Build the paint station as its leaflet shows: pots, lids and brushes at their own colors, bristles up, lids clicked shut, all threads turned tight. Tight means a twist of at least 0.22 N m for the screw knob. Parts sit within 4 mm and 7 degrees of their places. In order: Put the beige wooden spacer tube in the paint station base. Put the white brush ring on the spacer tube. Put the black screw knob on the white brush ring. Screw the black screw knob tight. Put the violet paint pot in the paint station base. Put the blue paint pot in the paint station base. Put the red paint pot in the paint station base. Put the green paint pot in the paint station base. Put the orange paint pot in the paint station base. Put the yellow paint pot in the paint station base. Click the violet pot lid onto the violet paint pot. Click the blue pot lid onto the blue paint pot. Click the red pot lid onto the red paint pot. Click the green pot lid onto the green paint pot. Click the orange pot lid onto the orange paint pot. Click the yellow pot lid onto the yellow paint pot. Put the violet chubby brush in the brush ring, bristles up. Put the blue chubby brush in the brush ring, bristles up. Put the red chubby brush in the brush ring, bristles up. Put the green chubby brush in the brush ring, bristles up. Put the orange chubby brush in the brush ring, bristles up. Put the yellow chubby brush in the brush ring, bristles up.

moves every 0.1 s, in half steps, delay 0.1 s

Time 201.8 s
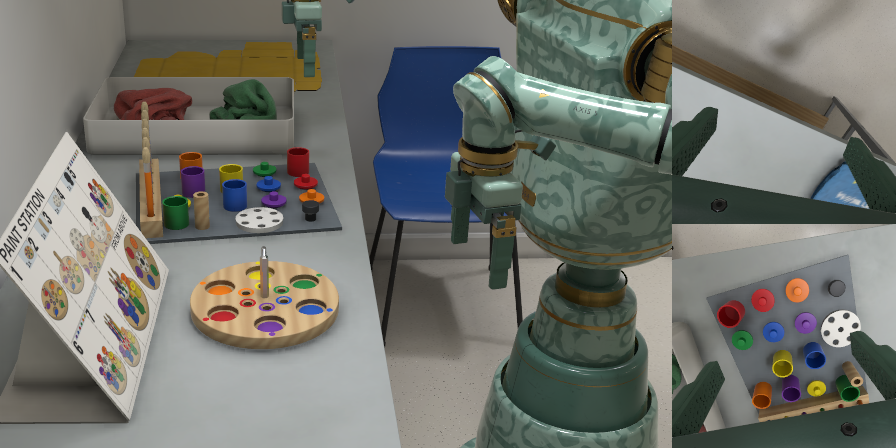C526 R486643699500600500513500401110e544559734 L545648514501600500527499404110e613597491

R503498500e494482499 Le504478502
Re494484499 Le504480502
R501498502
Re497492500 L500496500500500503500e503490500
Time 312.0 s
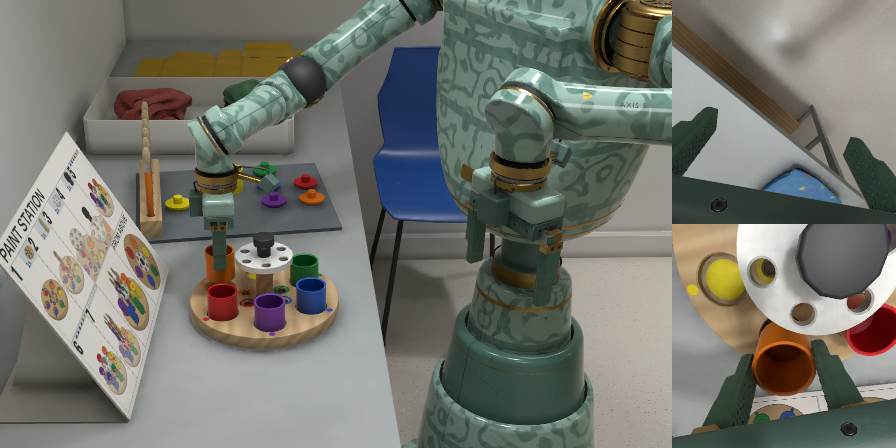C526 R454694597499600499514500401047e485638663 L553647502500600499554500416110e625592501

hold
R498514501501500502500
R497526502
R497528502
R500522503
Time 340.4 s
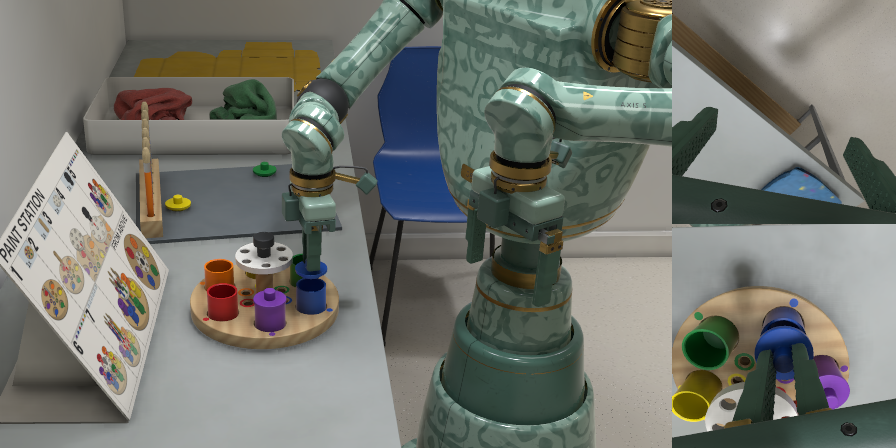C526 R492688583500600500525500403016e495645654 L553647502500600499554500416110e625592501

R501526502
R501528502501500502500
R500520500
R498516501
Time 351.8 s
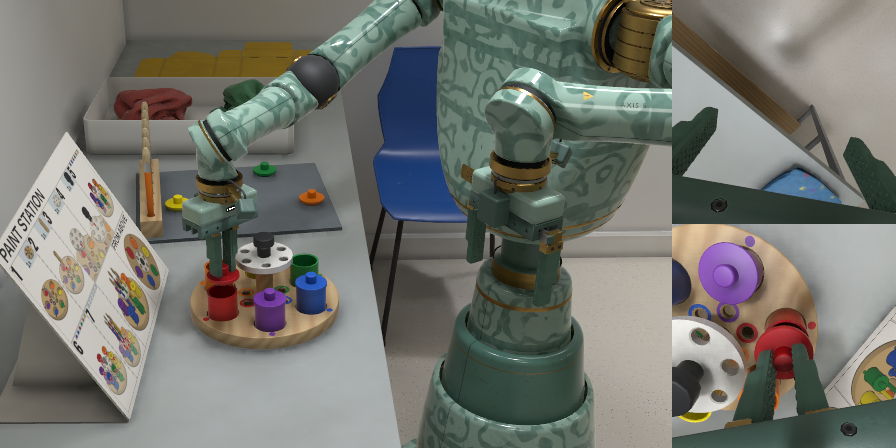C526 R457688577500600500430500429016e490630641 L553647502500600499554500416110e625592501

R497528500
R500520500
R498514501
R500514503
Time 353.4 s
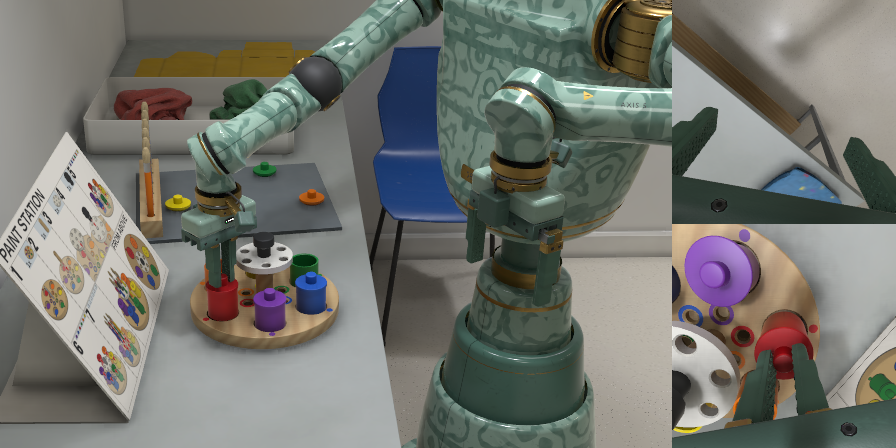C526 R457692578499600502430501429016e492631640 L553647502500600499554500416110e625592501

hold
hold
R501508502
R500516500500500500513
R500514500
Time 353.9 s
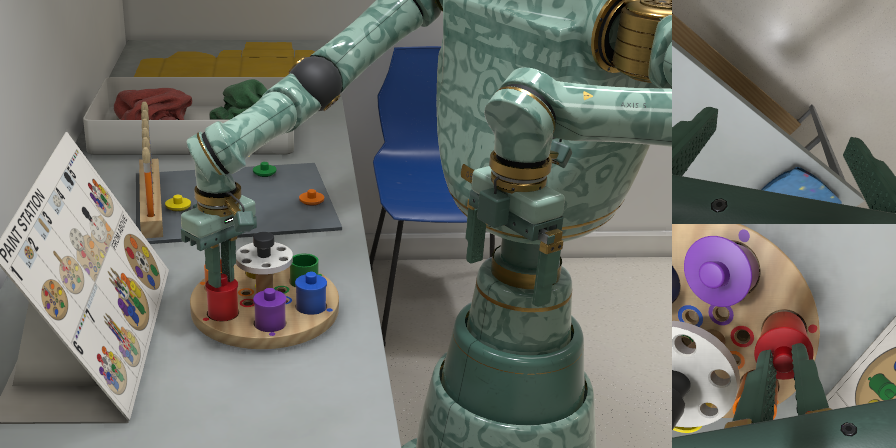C526 R457693577499600502430501429016e492631639 L553647502500600499554500416110e625592501

hold
R501500502
hold
hold
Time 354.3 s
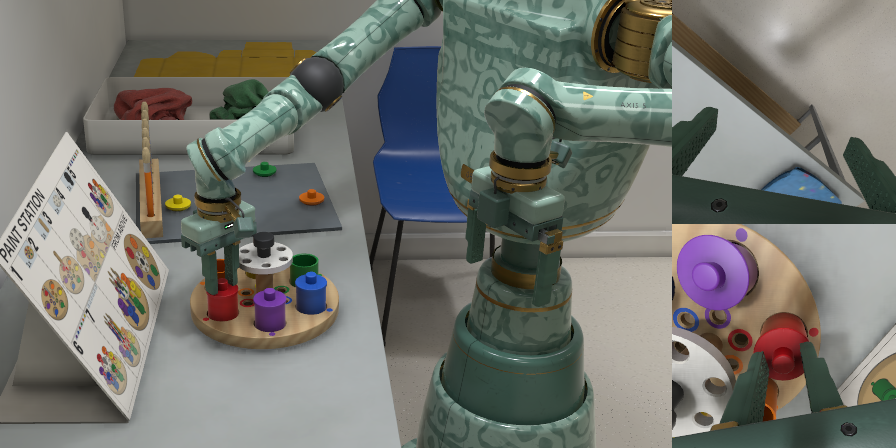C526 R457695577499600502430501429029e492631639 L553647502500600499554500416110e625592501

hold
R501468502
R500434503
R500408513
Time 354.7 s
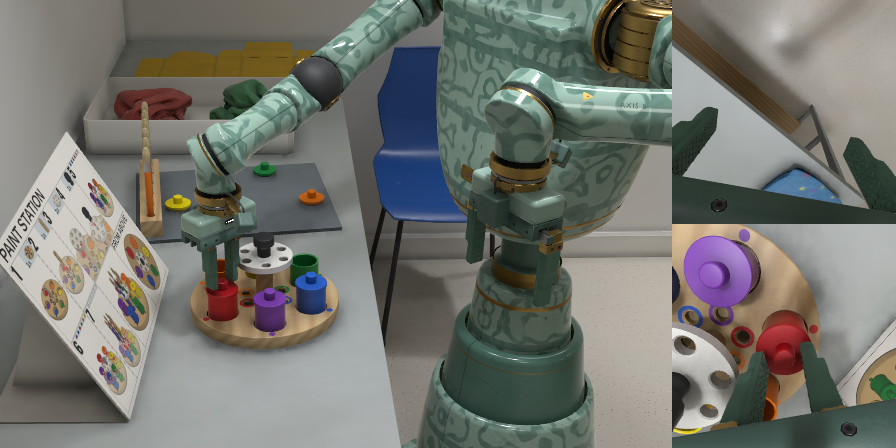C526 R457691577499600502430501429029e492631639 L553647502500600499554500416110e625592501

R501404527
R503426562500496500500e466508567
R504458596500490500503
R505486616502486499500e466520621
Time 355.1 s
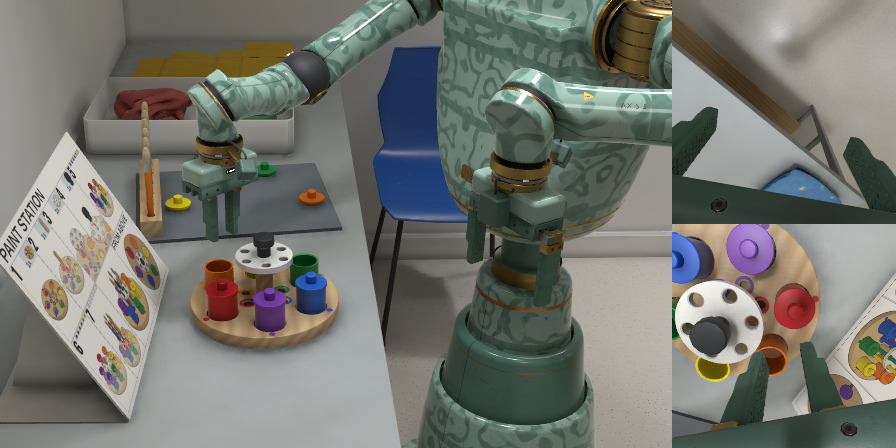C526 R457674586499600501431500427030e486631648 L553647502500600500554500416110e625592501

R504500619502486499500e471510625
R506510617502488499500
R509514618500488497500
R507514619500488497500
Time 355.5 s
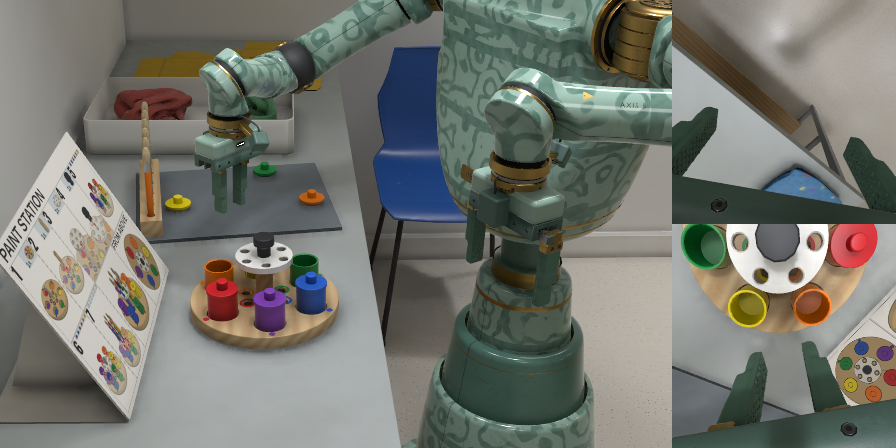C526 R458675610498600501439499421032e481634674 L553647502500600500554500416110e625592501

R506514620502488499503
R507514619502488499500e524502611
R507514619502488499500e531498608
R506514617502488499500e536488607
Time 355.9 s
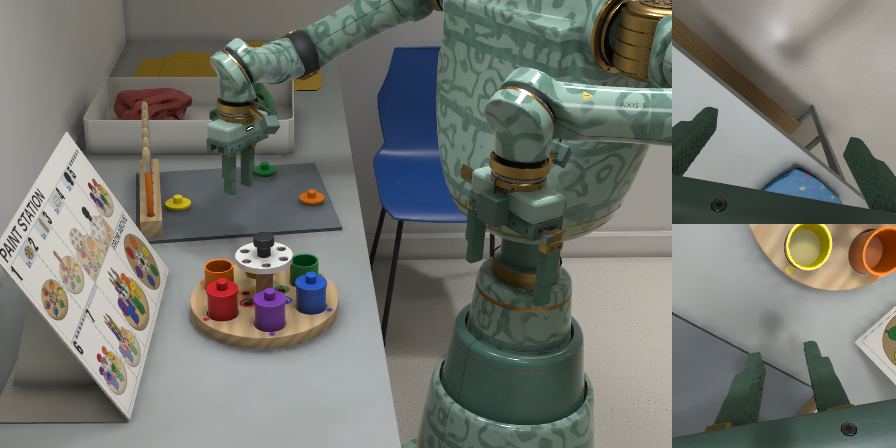C526 R460677634499600500446499416035e484635698 L553647502500600500554500416110e625592501

R506514617502488499500e540478606
R507514619502488499500e544468605
R507514619502488499500e546458601
R506514617502488499500
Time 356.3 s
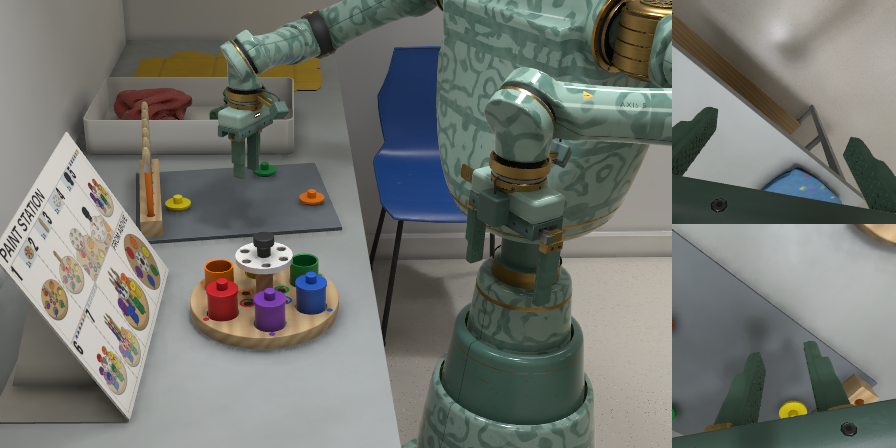C526 R461680659499600500453500412035e492632721 L553647502500600500554500416110e625592501

R507514616502490499500
R507512606500490500500
R507510599500490500500e515368557
R506510589502490499500e485316522
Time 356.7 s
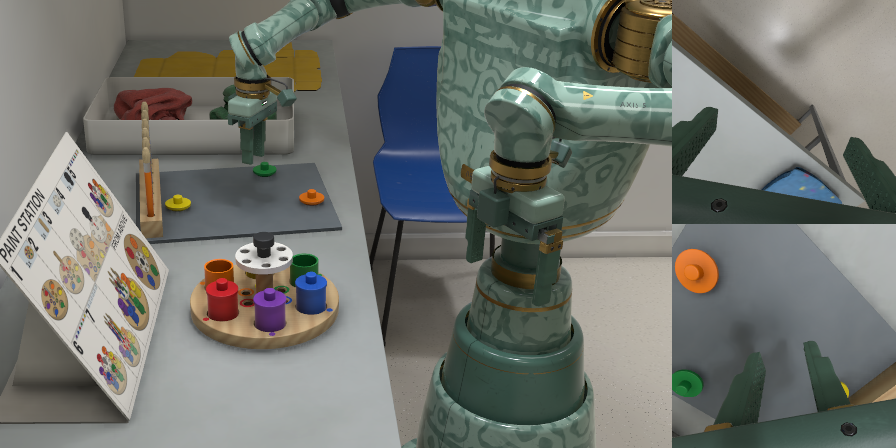C526 R462683682499600500460499408035e501616739 L553647502500600499554500416110e625592501

R506510582500490497500e463308486
R503508584500492500500e476356473
R506512595500490500500
R507516609500490500500
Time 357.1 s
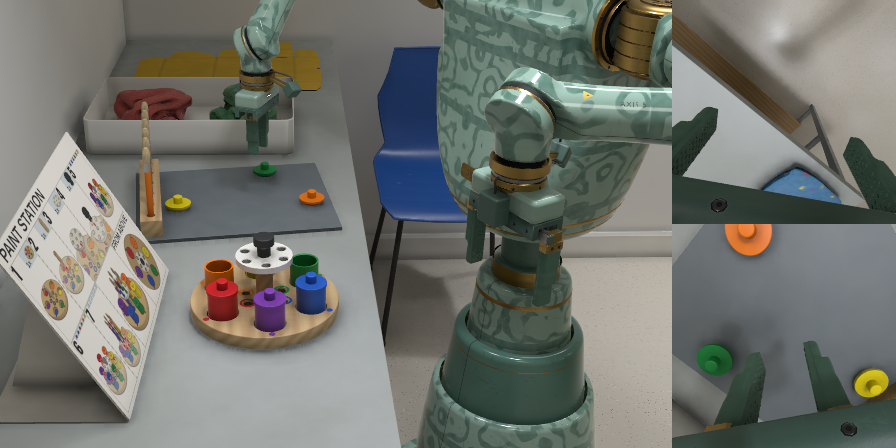C526 R463685700499600501467500406035e497582740 L553647502500600499554500416110e625591501

R505524613500488500500
R504534609500488500500
R505548580500492500500
R503556546
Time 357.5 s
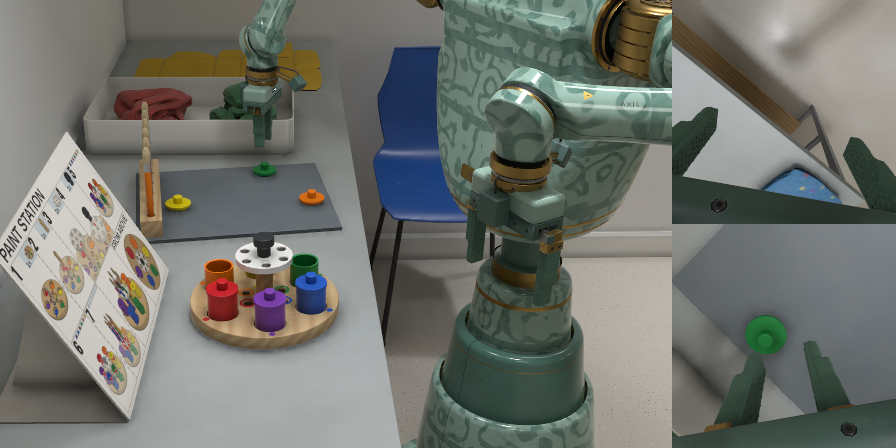C526 R464691723499600500475500403035e499575740 L553647502500600499554500416110e625592501

R502542519
R502518506
hold
hold
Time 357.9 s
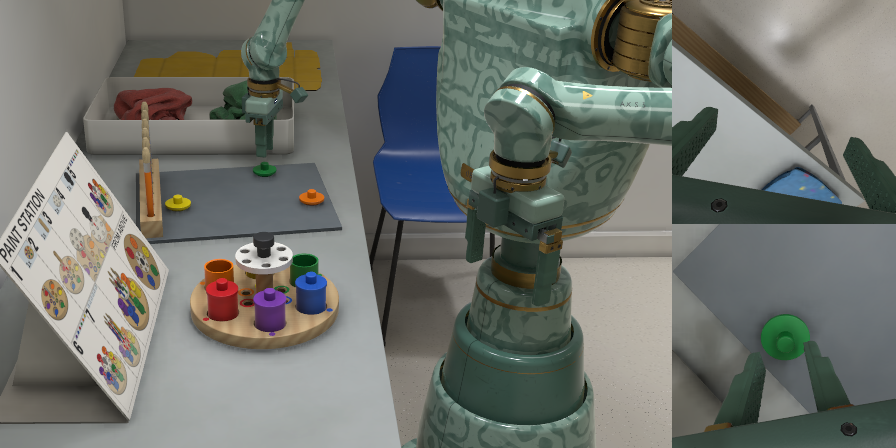C526 R465698727499600500476500403035e500581742 L553647502500600499554500416110e625592501

hold
hold
R499516498
R499534498
R498542501
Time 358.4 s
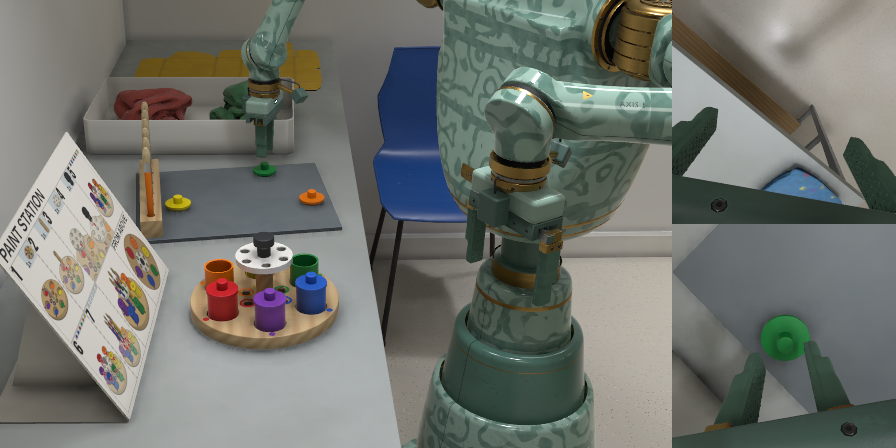C526 R465699727499600500475500403035e500583742 L553647502500600499554500416110e625591501

R498538501
R500522500
hold
hold
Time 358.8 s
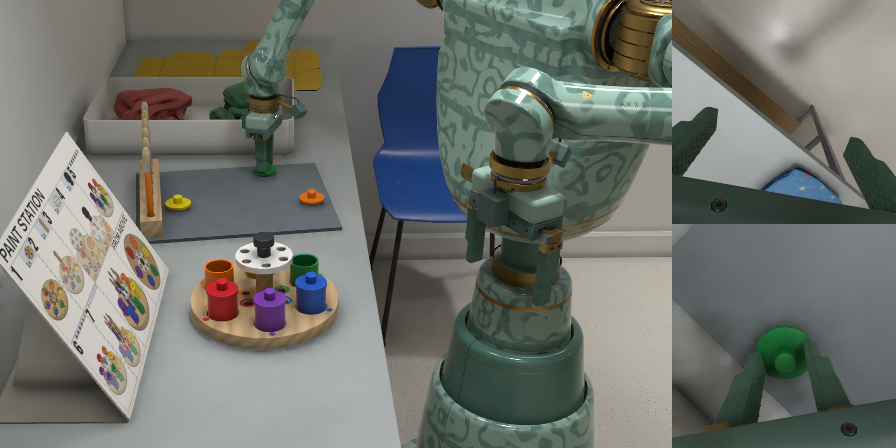C526 R464707727500600500476500403035e500591743 L553647502500600499554500416110e625592501

R500500500500500500474
hold
hold
hold
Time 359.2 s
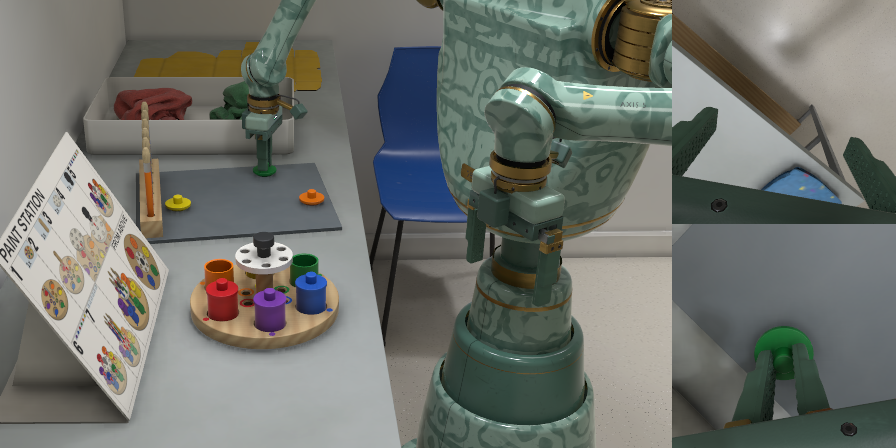C526 R464707727500600500476500403016e500591743 L553647502500600499554500416110e625592501

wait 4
Re505504503 Le502500499
hold
hold
R501480502e507486505 Le500502500
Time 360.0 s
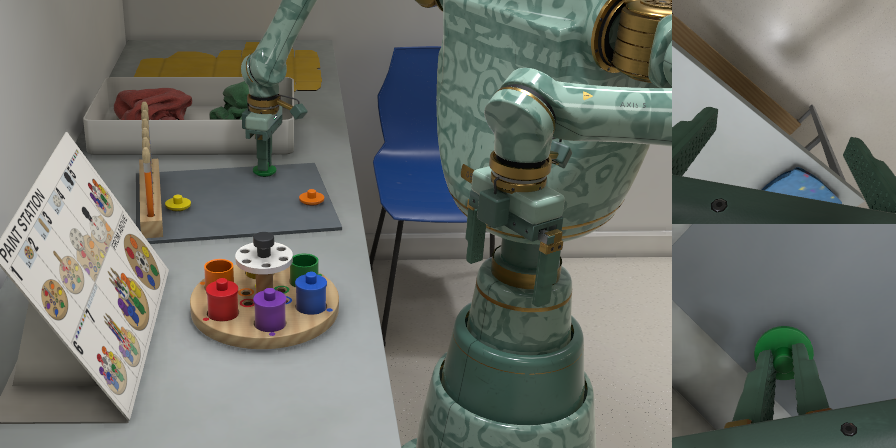C526 R464707726499600500476500403016e501592744 L553647502500600499554500416110e625592501

R502452499
R504428479500498500500
R510420451500496500500
R512424425500494500500
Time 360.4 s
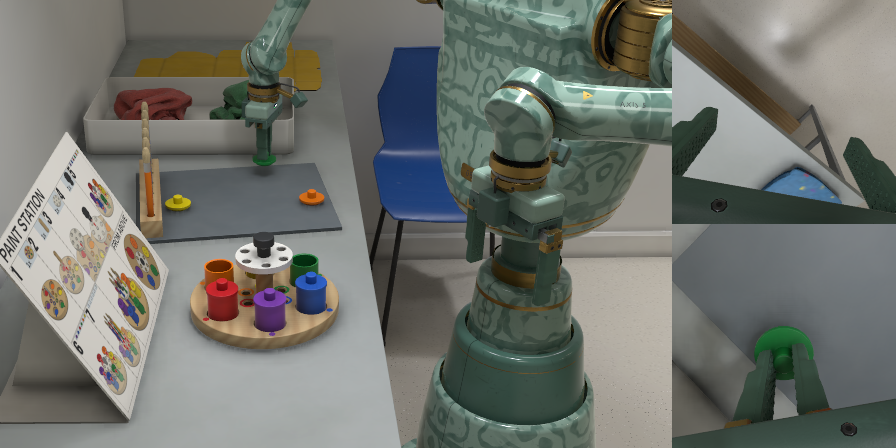C526 R465699725499600500476500403016e502585744 L553647503500600499554500416110e625592501

R514438408499492498500
R515450396499490498500
R517460392499490498500
R517466390500490500500
